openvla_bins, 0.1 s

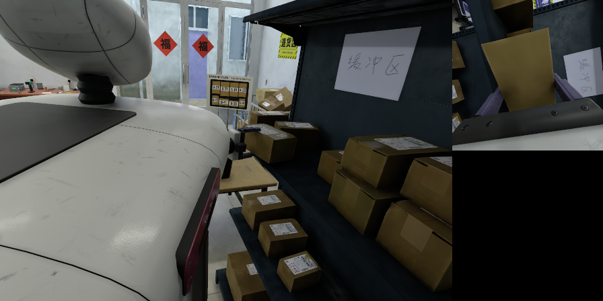R 118 -35 945, 85 -13 51, 8 -93 -37, 93. Base. Camera 901, 5 -92 -39

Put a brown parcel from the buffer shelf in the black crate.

122 119 121 125 134 136 193 128 128 128
